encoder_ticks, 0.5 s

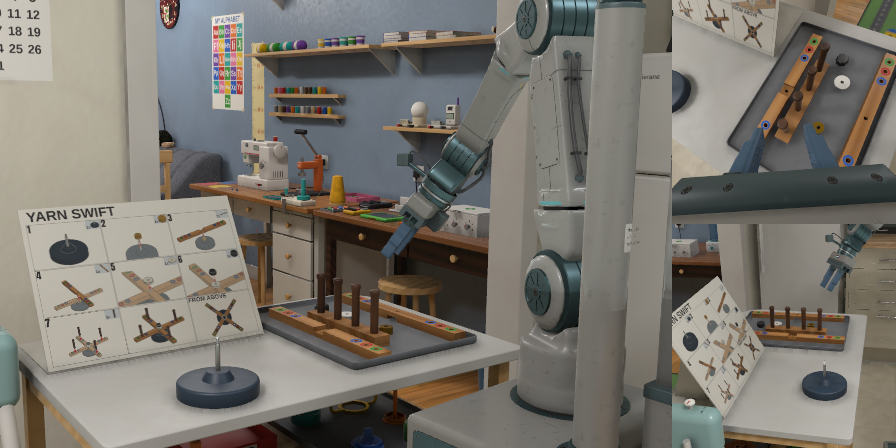R joints 24 7 0 126 52 38 89, 504 -79 1030, 50 30 -81, 47 -88 -4, 46. Torso joints 497. Camera -580 978 1310, 75 -64 -15, -64 -76 1
2319,2122,2048,3481,2637,2475,3065,46,497

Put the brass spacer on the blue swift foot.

2344,2228,2020,3421,2606,2449,3020,46,497
